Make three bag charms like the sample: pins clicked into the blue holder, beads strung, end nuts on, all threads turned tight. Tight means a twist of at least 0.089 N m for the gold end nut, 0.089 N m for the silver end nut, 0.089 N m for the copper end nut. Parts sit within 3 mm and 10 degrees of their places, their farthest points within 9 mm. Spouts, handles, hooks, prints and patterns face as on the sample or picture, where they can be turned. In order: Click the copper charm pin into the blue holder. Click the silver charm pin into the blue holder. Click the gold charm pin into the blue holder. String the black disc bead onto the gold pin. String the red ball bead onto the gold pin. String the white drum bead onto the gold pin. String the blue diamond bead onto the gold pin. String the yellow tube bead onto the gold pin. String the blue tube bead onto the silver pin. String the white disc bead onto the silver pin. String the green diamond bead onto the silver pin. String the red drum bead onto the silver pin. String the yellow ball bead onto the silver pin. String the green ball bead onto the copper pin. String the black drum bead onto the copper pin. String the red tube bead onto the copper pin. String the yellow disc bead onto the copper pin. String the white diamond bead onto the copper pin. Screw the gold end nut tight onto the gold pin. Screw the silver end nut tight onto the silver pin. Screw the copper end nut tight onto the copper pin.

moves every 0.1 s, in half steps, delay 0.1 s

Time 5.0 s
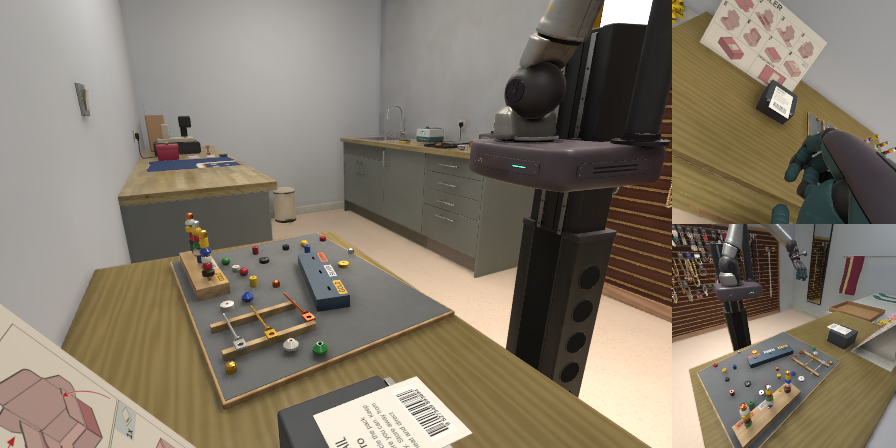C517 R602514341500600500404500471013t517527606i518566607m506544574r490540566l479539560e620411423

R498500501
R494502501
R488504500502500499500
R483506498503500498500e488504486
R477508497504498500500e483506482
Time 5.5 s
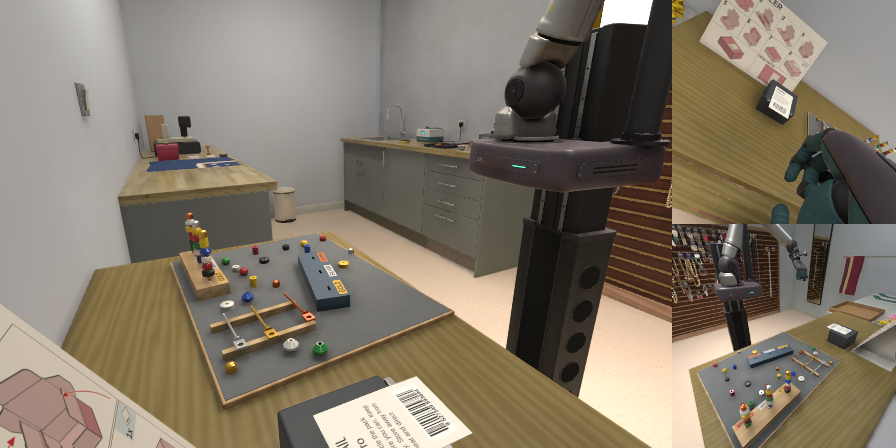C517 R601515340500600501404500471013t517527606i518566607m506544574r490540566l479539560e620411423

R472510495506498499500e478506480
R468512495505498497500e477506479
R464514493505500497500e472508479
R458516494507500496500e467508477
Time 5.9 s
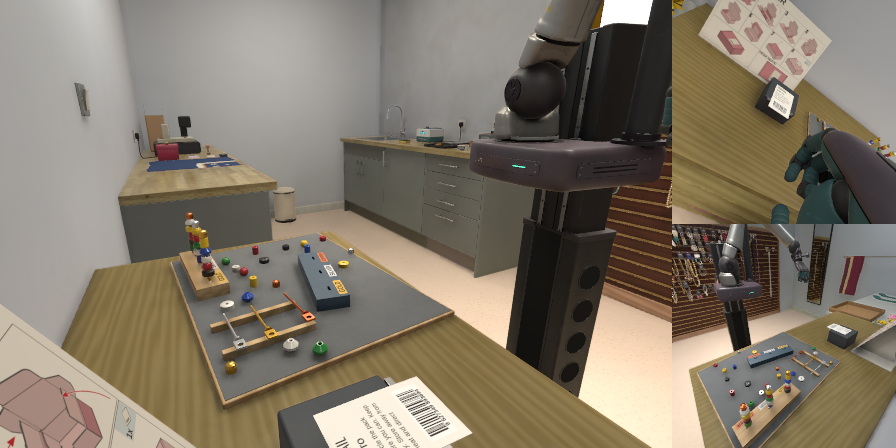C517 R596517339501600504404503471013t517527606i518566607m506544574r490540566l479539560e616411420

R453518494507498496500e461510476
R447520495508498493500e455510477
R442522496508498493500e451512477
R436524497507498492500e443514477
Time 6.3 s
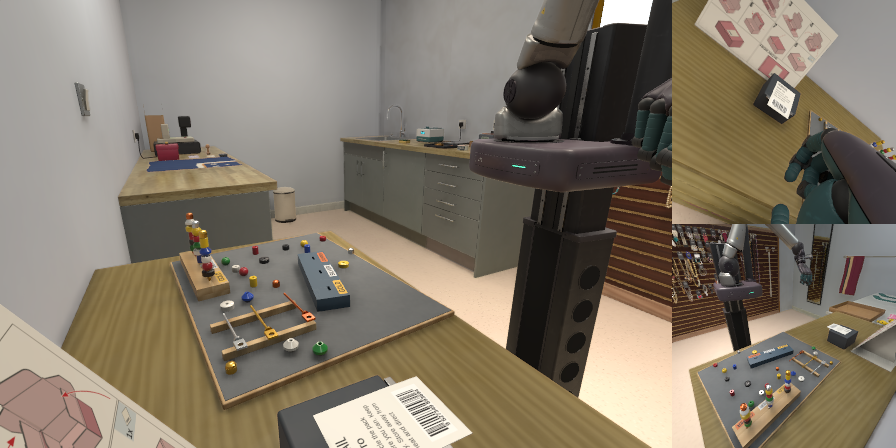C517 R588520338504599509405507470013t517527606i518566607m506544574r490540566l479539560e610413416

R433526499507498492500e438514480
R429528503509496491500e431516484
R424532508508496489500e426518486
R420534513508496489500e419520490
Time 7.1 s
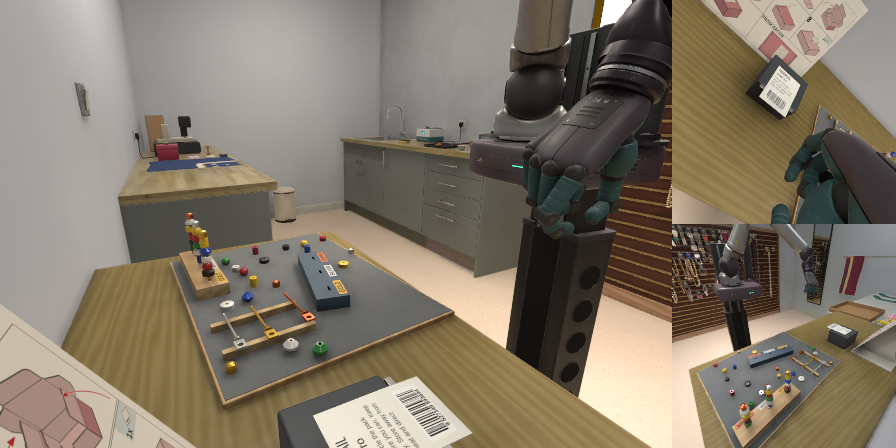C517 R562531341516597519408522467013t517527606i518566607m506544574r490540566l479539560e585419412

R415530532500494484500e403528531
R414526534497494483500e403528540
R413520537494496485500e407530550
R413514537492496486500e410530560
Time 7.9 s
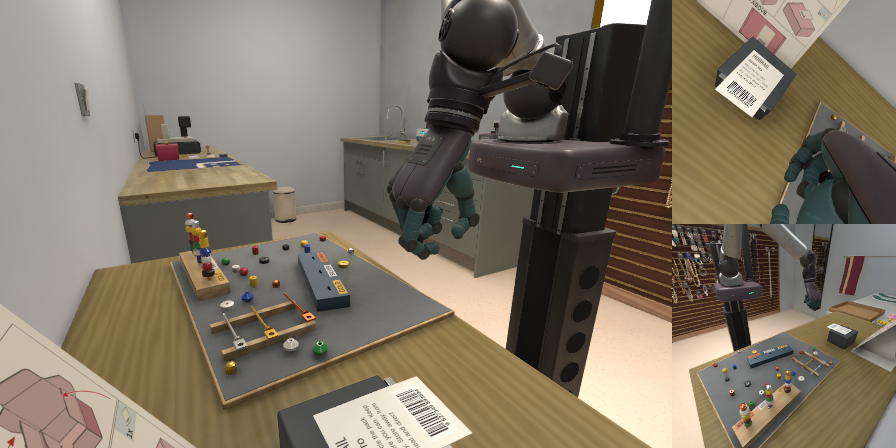C517 R531539352532594515416535460013t517527606i518566607m506544574r490540566l479539560e553429428

R413488549483500494500e442530590
R415484550482500496500e451530592
R416482551481502499500e460530591
R419478552482502501500e467528589
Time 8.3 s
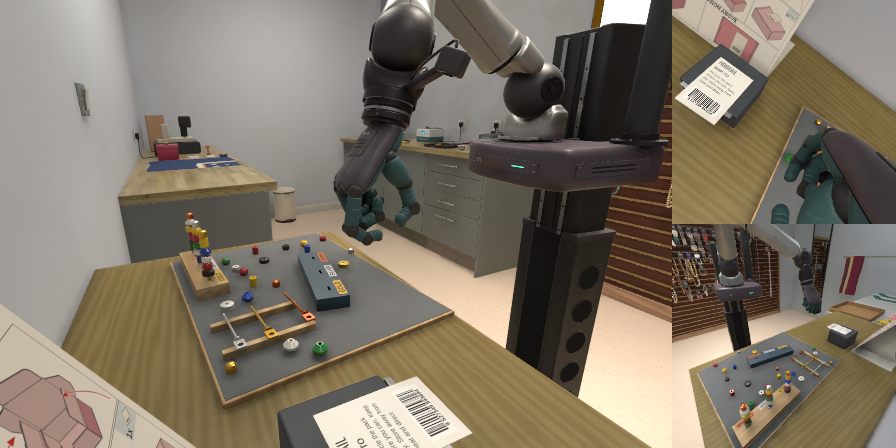C517 R516537359535593506417534456013t517527606i518566607m506544574r490540566l479539560e542434443

R423476555481502504500e474526588
R427474554484502504500e481526584
R434474553484504504500e487524579
R439474550485504506500e492522571
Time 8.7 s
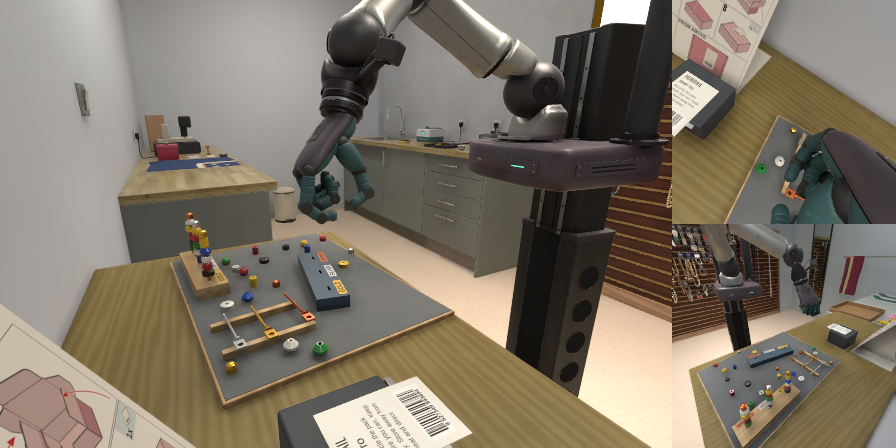C517 R502533368534594496416528454013t517527606i518566607m506544574r490540566l479539560e537439459

R445474549487504505500e496520566
R452476545490504506500e498518558
R459478541491504505500e500516548
R468482534491504505500e500514541
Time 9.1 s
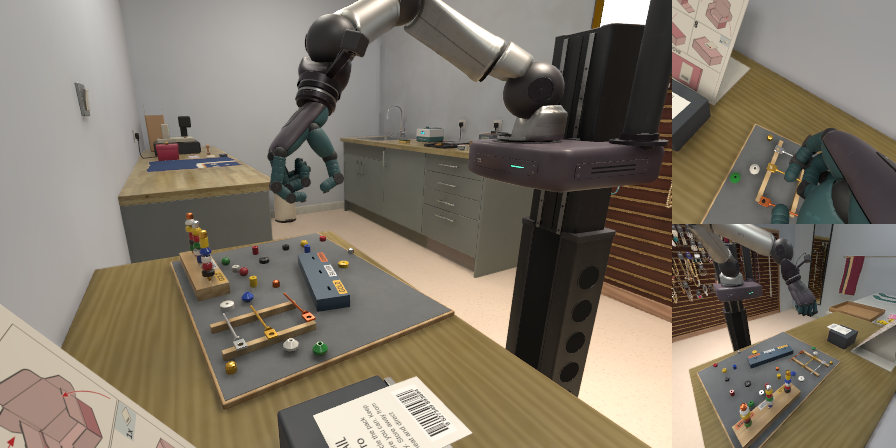C517 R492529376530594487414522454013t517527606i518566607m506544574r490540566l479539560e536442471

R476486527493502504500
R484490520
R489494513
R497496506498500501500
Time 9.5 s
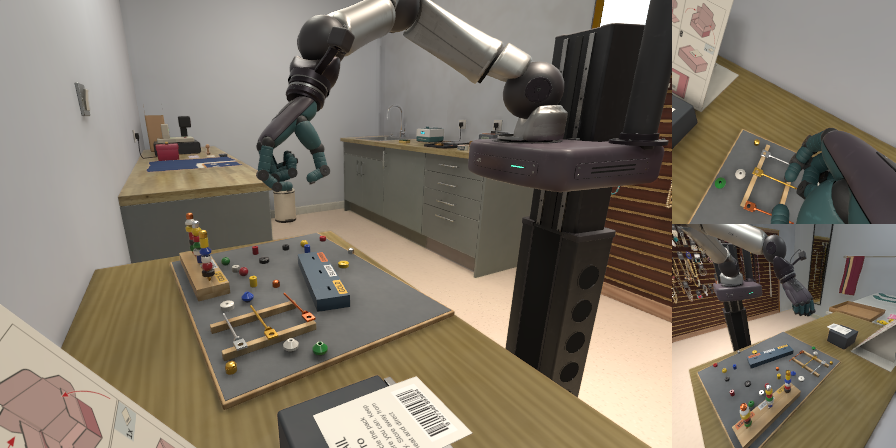C517 R488526380528595484413518454013t517527606i518566607m506544574r490540566l479539560e537444477

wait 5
R503498501
hold
hold
R503500501
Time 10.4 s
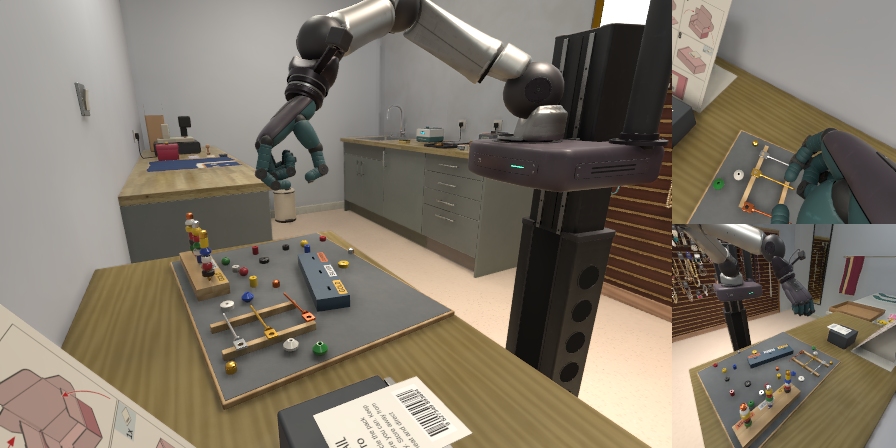C517 R487526381528594483413518454013t517527606i518566607m506544574r490540566l479539560e537444478

R503506501e497510499
R503518501e498522501
R503534501e500538500
R501548502e499550498
R501560502e499556498
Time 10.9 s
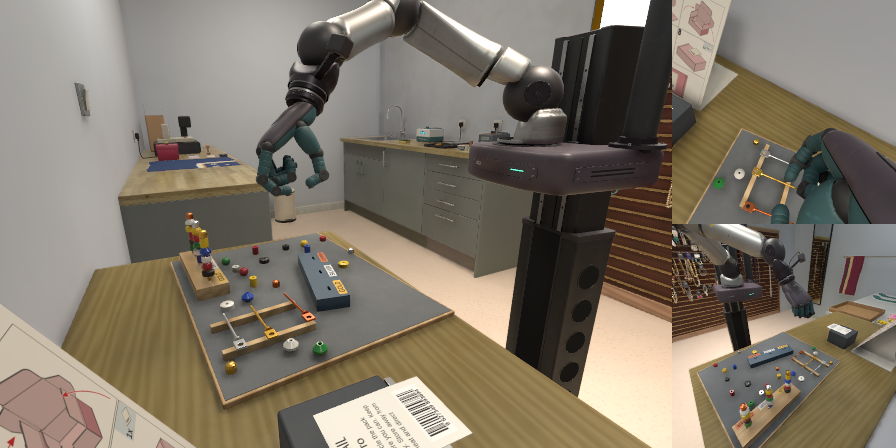C517 R488529380528594483413518454013t517527606i518566607m506544574r490540566l479539560e537447478

R501562502e496558497
R504560503e497556499
R504554503e497554499
R503550501e499552498
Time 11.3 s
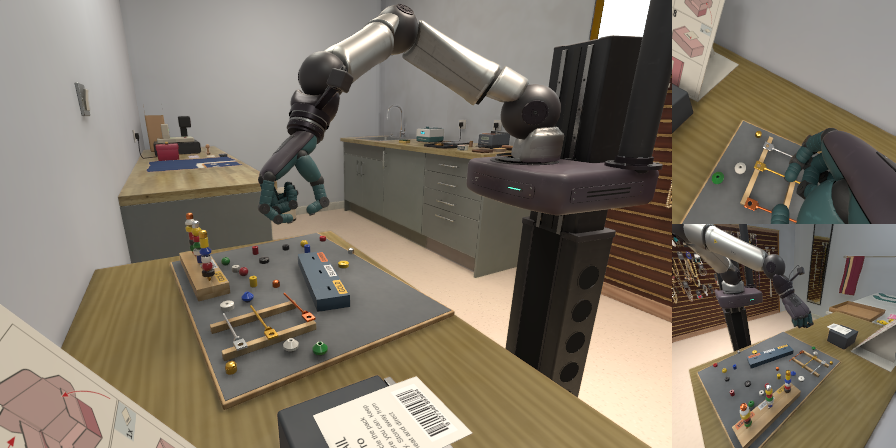C517 R488540380528594483413518454013t517527606i518566607m506544574r490540566l479539560e536457478

R501550502e499552498
R501548502e499552498
R501548502e500552500
R501548502e500554500
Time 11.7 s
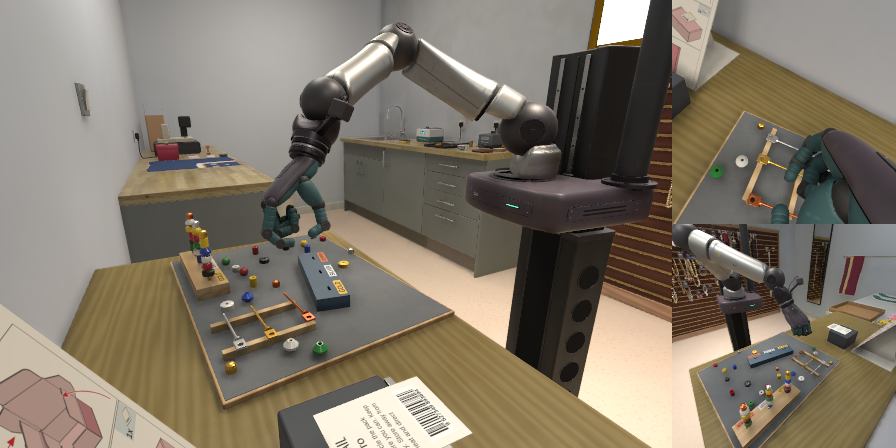C517 R488549380528594483413518454013t517527606i518566607m506544574r490540566l479539560e536466477

R501552502e500556500
R503552501e498558501
R503552501e498556501
R503544501e500552500
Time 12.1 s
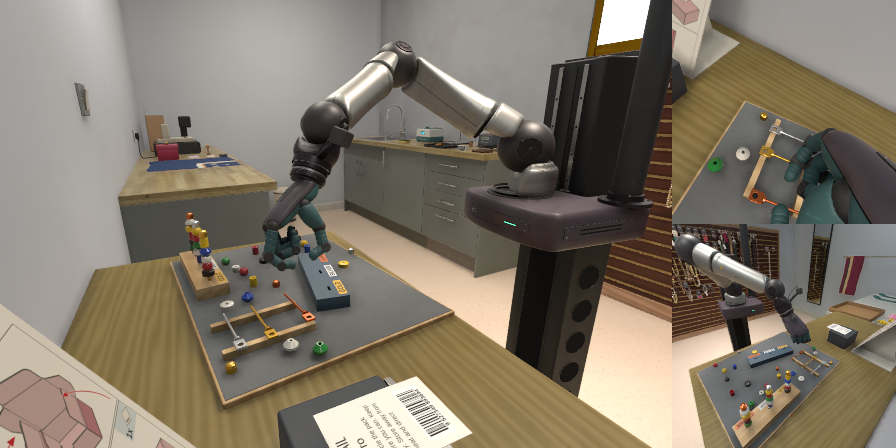C517 R488559381528594483413518454013t517527606i518566607m506544574r490540566l479539560e536475478

R501530502e503542501
R501514502e503524501
Re500510500
hold
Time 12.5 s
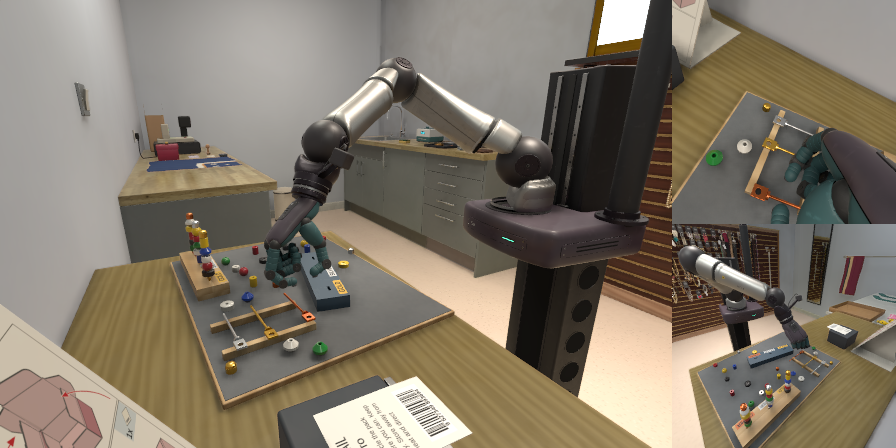C517 R488565381528594483413518454013t517527606i518566607m506544574r490540566l479539560e537483478

hold
hold
R500520500
R496540500
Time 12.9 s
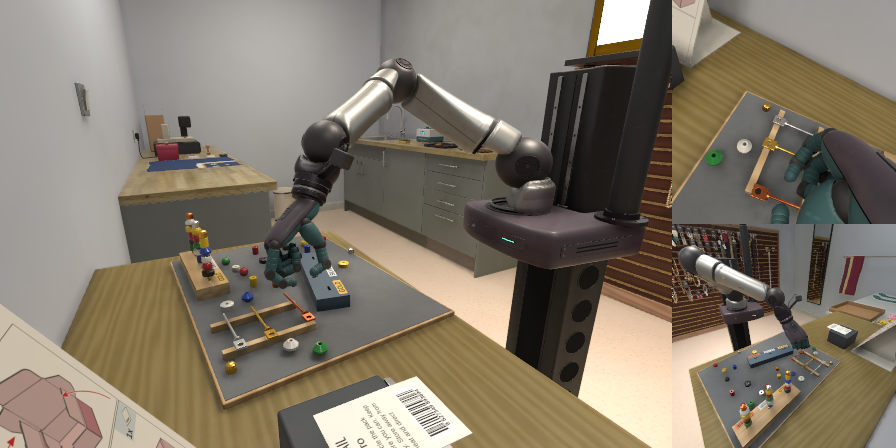C517 R488565381528594483413518454013t517527606i518566607m506544574r490540566l479539560e537483478

R495552498
R496550500
R500532500
hold
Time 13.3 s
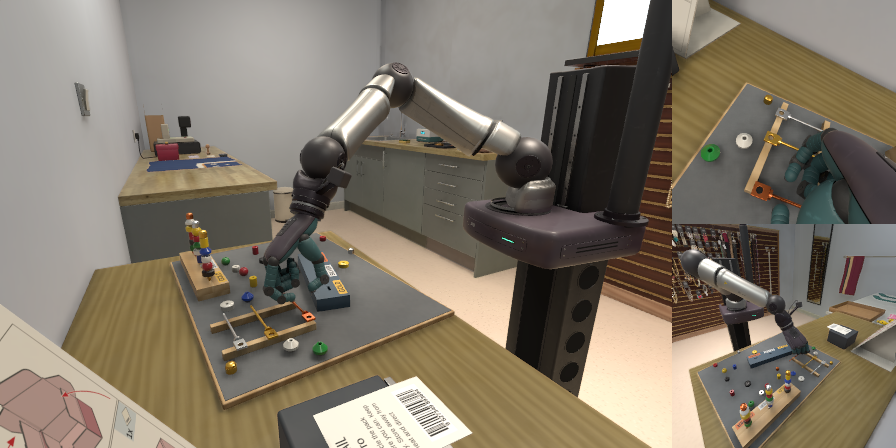C517 R487572380528594483413518454013t517527606i518566607m506544574r490540566l479539560e535485476

R501502502
hold
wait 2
R500512500t500505500i500496500e493512499
R498526501e489518497
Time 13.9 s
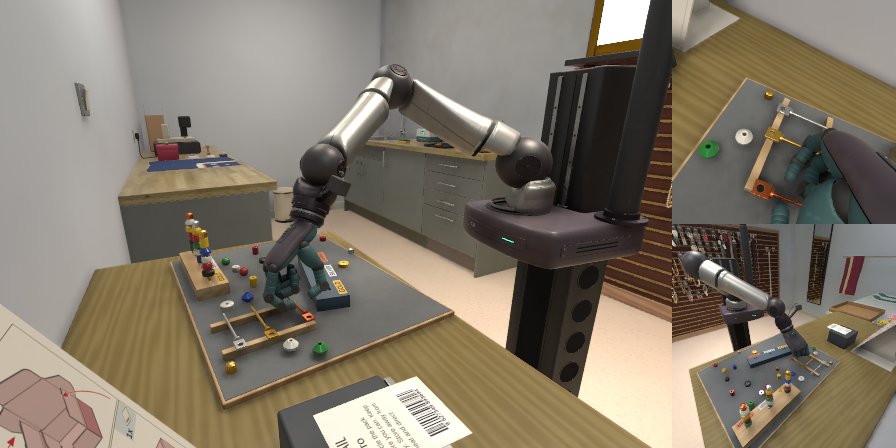C517 R486574380528594483413518454013t517527606i518566607m506544574r490540566l479539560e534486476

R500528500i500496500e489518497
R500520500t501502500i501496500
Rt501501500i501496500
Rt500502500i500495500
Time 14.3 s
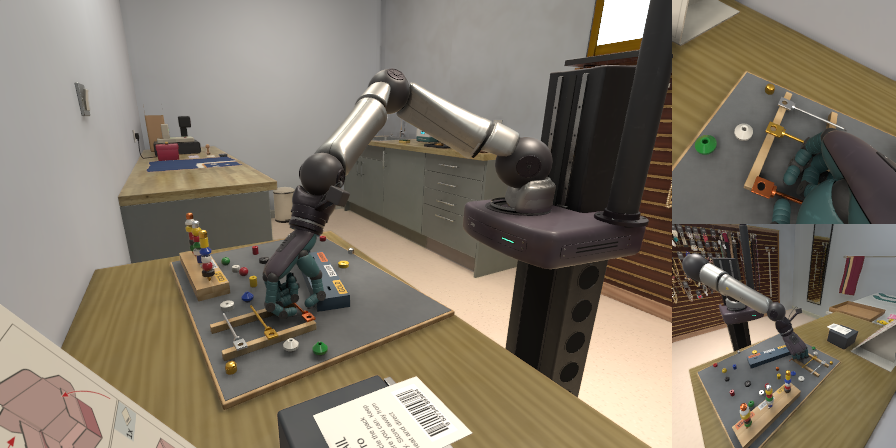C517 R486578380528594483413518454006t517532606i518562607m506544574r490540566l479539560e533488475

Rt500503500i500495500
Rt499504500i500495500
Ri501495500
Rt500503500i501495500
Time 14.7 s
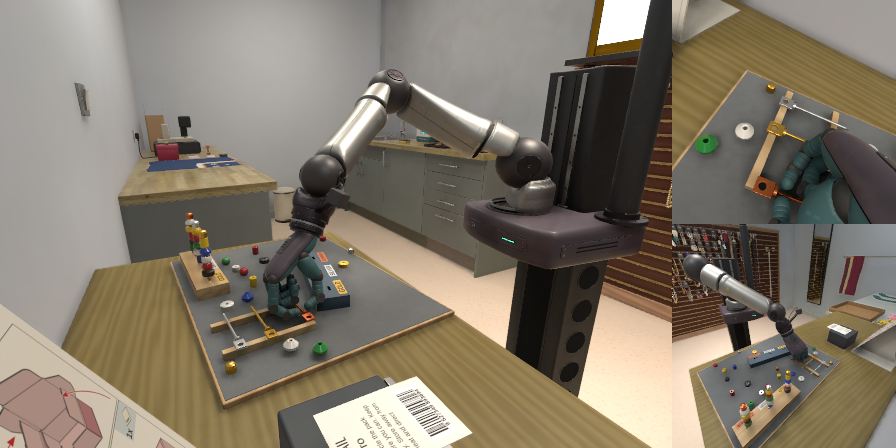C517 R486579380528594483413518454001t518534606i519556608m506544574r490540566l479539560e532489475

Rt500503500
Rt500503500i500497500
Rt500503500
Rt499500500i500499500
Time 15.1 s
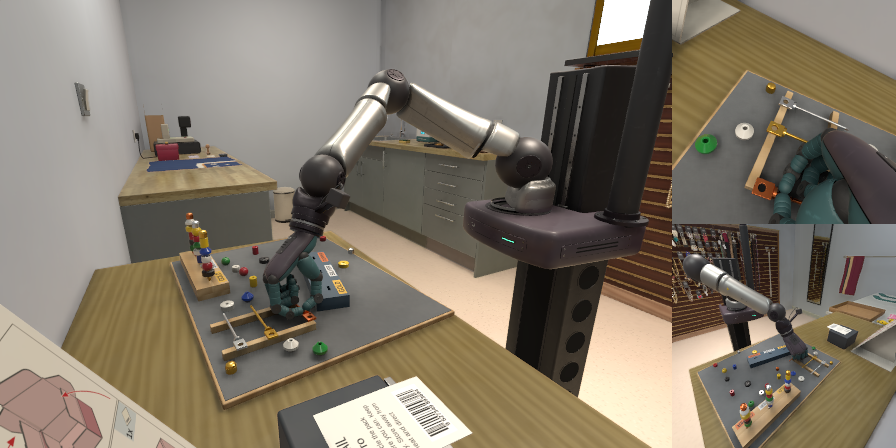C517 R486579380528594483413518454000t518537607i519552608m506544574r490540566l479539560e532489475

Rt500502498i501497498m500500499r500500499l500500499
R501496502m500500497r500500497l500500498
R502484503501498502500l500500497
R502468503505494502500m500500497r500500497
R503458510513484502500m500500497r500500497l501501498
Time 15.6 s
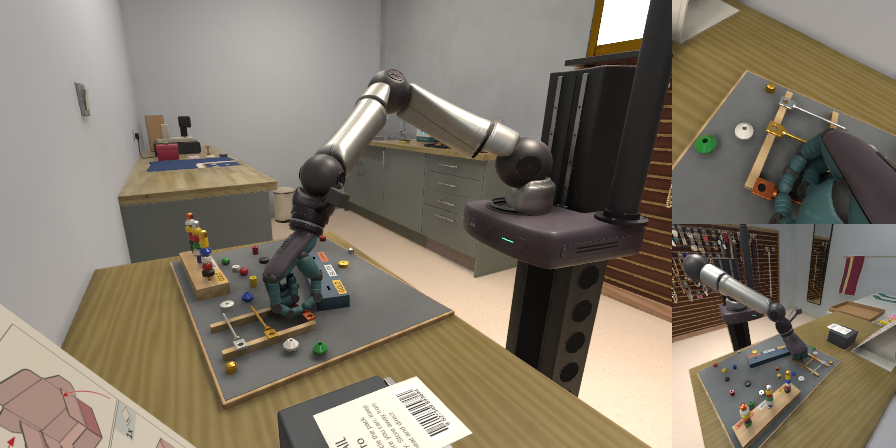C517 R486578380528595483413518454000t518538606i520551608m506544572r490540564l479539558e533488475

R501460518519472505500r500501498
R500468530525466507500
R502476536525462509500
R504482539526462510500e501500506
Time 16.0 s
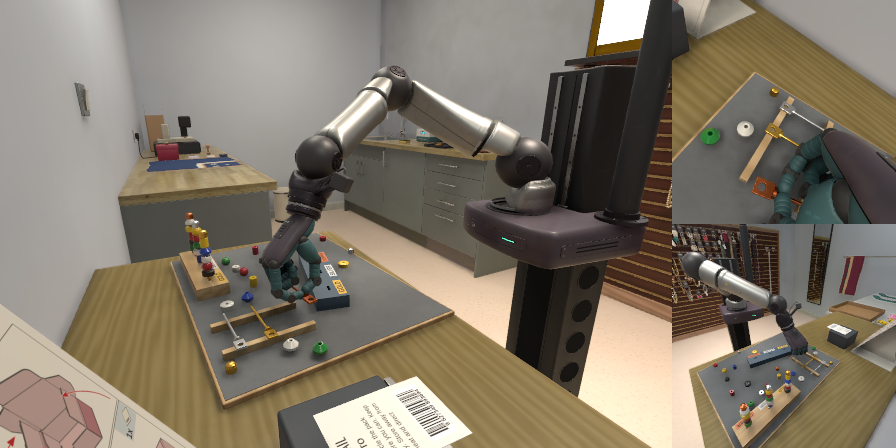C517 R486572383527596496419520444000t518538606i520551608m506544569r490541562l479540556e534487476

R502486540526462510500
R503490542526464513500
R501490543524464514500
R504492544524464514500
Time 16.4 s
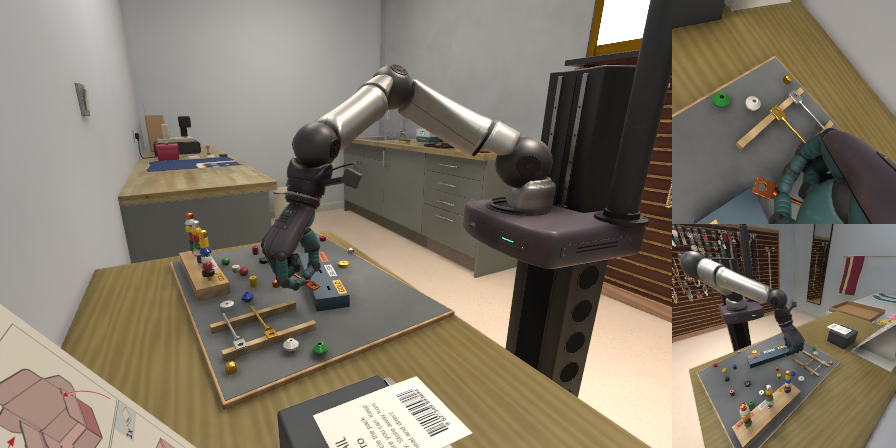C517 R486570391519597517432525431000t518538606i520551608m506544569r490541562l479540556e534486477

R504492544523464517500
R503492542521464518500
R504492544521466521500e516484516
R504492544521466521500
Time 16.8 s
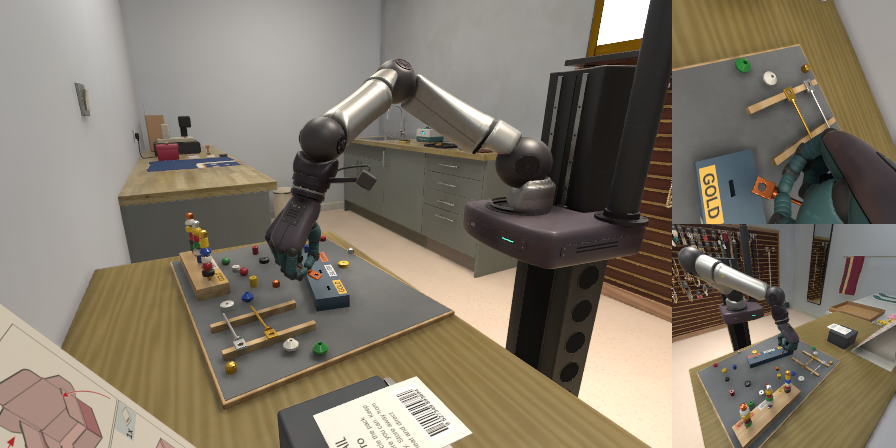C517 R485568399504594533446530421000t518538606i520551608m506544569r490541562l479540556e537482478

R504492544519466521500
R503492542516466521500
R503492542514466522500
R504494544514466524500
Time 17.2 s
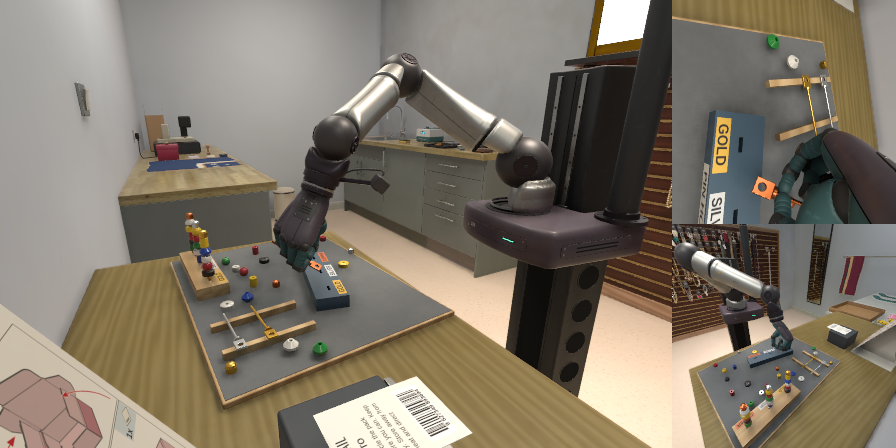C517 R485567407484589543459533415000t518538606i520551608m506544569r490541562l479540556e541479482

R504494544512466525500
R504494544510468526500
R504492544510468526500e538480536
R504492544508468527500
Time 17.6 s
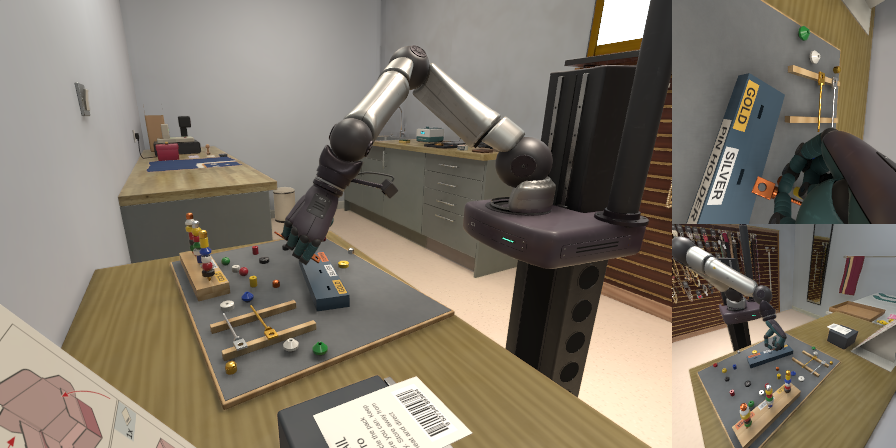C517 R484566414462582544472535411000t518538606i520551608m506544569r490541562l479540556e547474487

R504492544506468527500
R505492545504468528500
R505494545501468527500
R505496545501468527500e542500554
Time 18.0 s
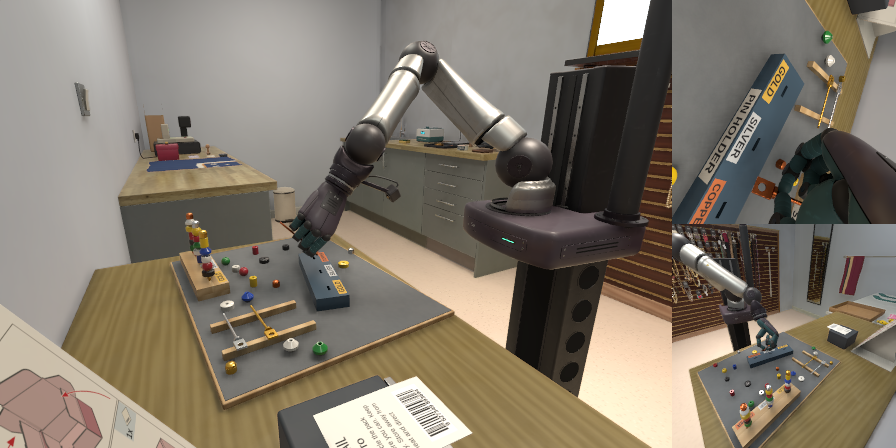C517 R484564422441572537484535408000t518537606i520551608m506544569r490541562l479540556e554471494

R504498544499470526500
R503508535498476522500
R504520523497482515500
R503518510
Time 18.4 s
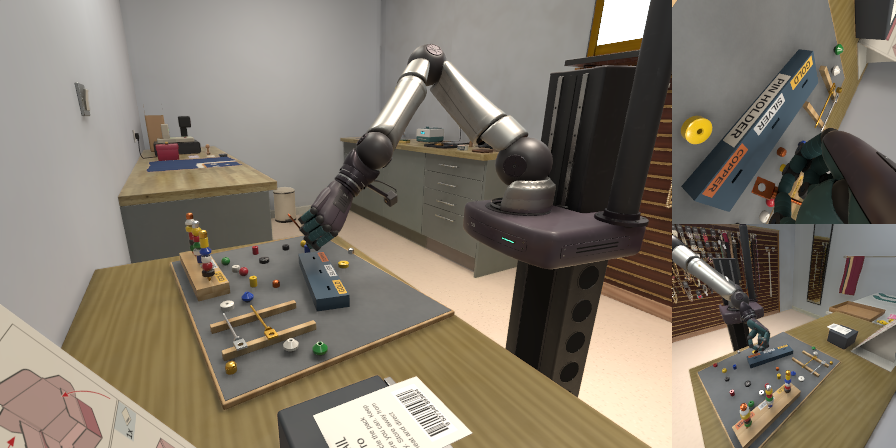C517 R484563429425561525495533406000t518537606i520551608m506544569r490541562l479540556e561472504

R502510503500496504500
hold
hold
hold
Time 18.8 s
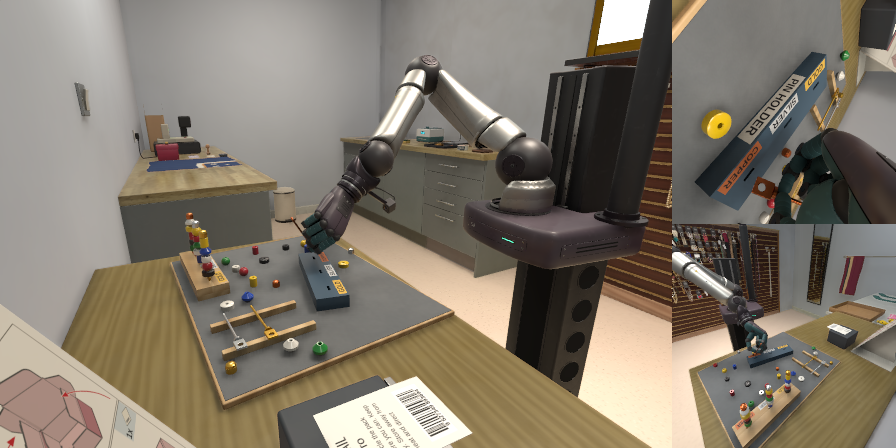C517 R484566430422558522498533405000t518537606i520551608m506544569r490541562l479540556e560477508

R501506502492504498500
R501514502486508499500
R499516498487508501500
R499514494491502508500
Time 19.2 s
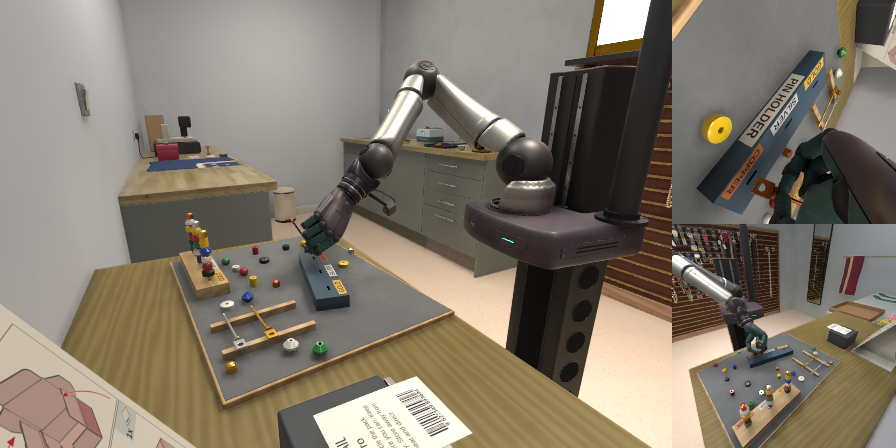C517 R484568430423560521496528404000t518537606i520551608m506544569r490541562l479540556e560480511

R500508491494498515500
R503506494494496522500
R508504498488494527500
R512502500483494530500e520652576
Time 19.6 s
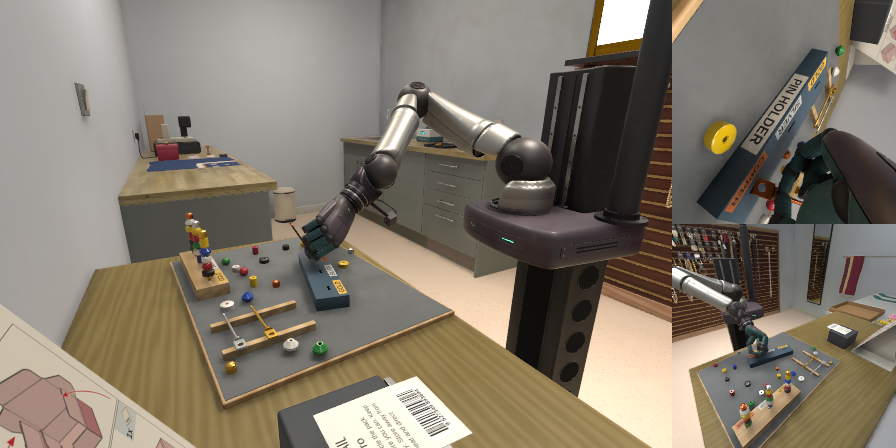C517 R483569429418554518494523403000t518537606i520551608m506544569r490541562l479540556e557493518

R512502505475494521500e537650573
R511502508472492507500e548626560
R510500510471490498500e553592546
R510500510472488495500i500497498m500500499r500500499l500500499e552568535
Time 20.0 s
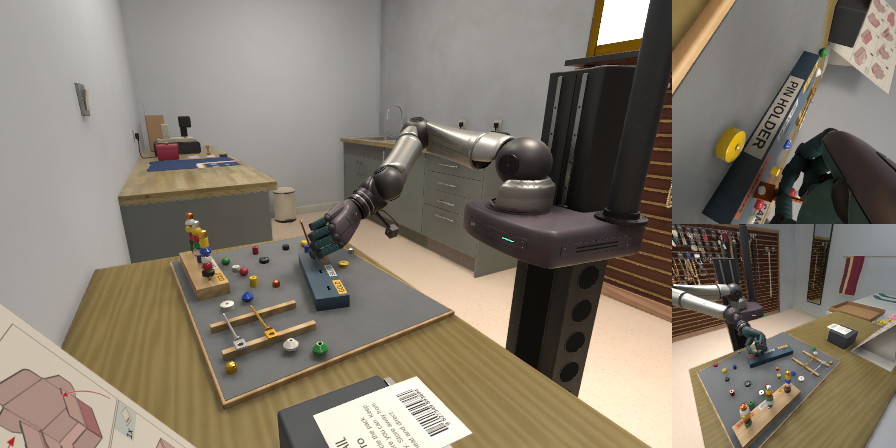C517 R484569429412547507497509400000t517537606i520551608m506544569r490541562l479540556e562516530

R509502511476490495500t502503499e544546526
R506504510482492496500m500500498r500501498l500500498e535530517
R503502505489494497500e518514508
hold
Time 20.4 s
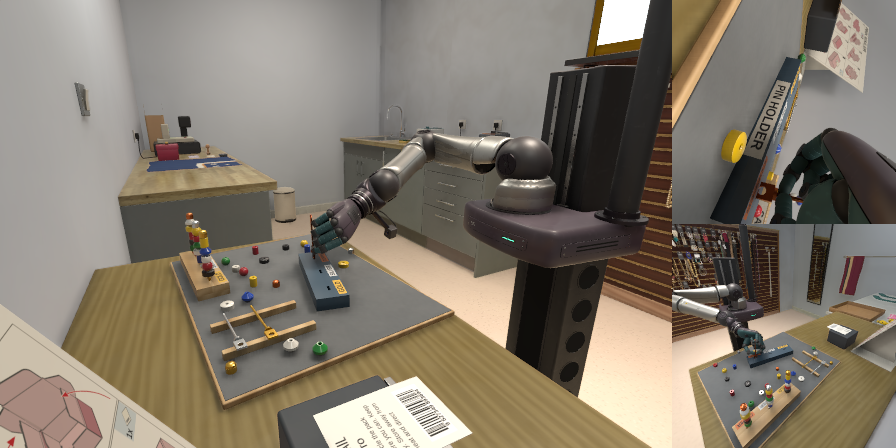C517 R486569430413549496502495400000t517537606i519551608m506544567r490541560l479540554e570526535

R501500502
hold
Rl500500501
Rm500500501
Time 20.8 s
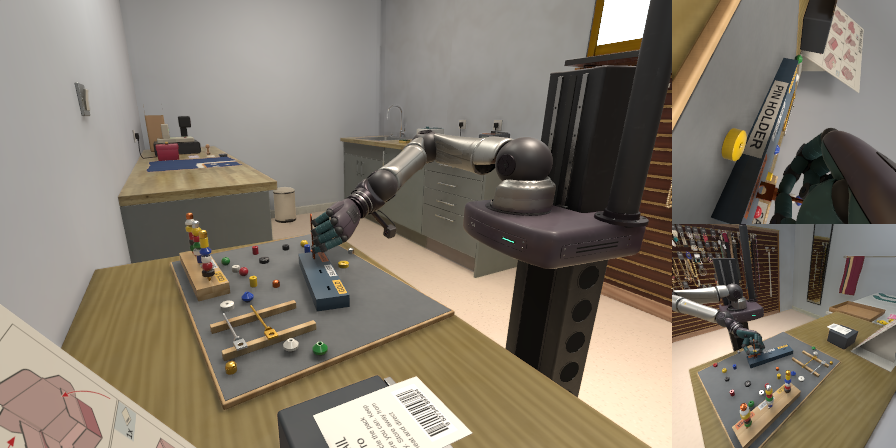C517 R486569430413550494503494400000t518537606i519551608m506544567r490542560l479540554e571526536

R503504501
R503506501e505514504
R503508501m500500499l500500499e504522503
R501510502e503524501
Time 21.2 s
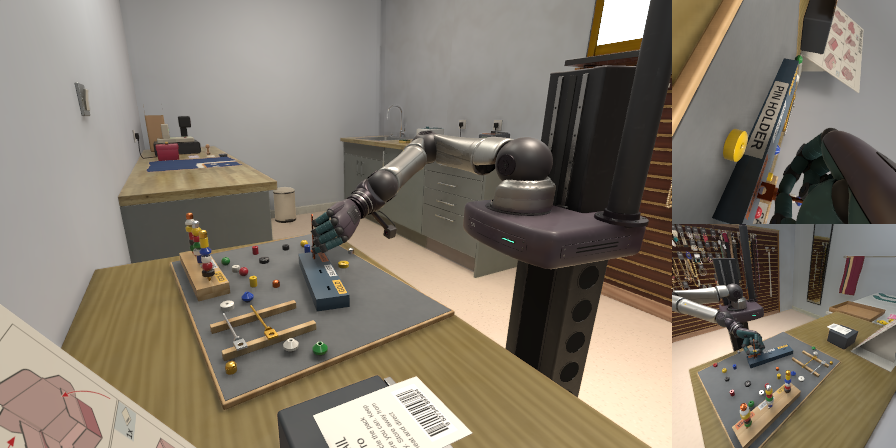C517 R486569430413550494503494400000t517537606i519551608m506544568r490542560l478540554e572527536

R501512502e503522501
R501512502
R503514501
R500516500
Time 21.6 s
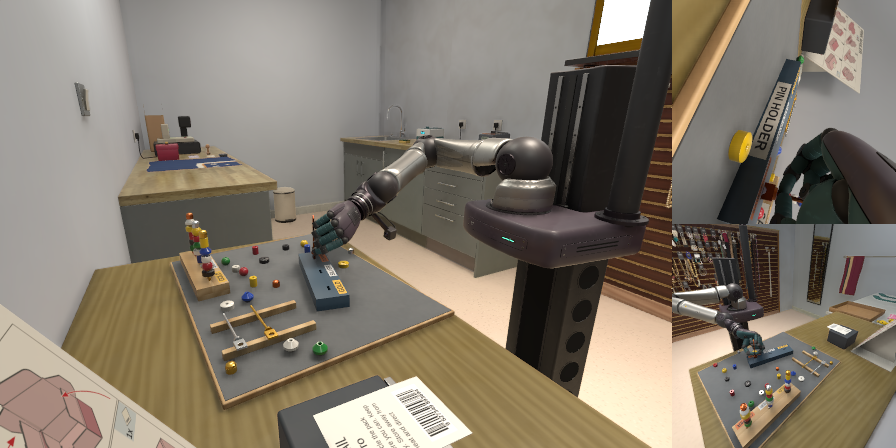C517 R486570431413549494503494400000t517538606i519551607m506544567r490542559l478540554e572530536

R500518500
R500520500
R501520502t501503499r500500499l501501500
hold
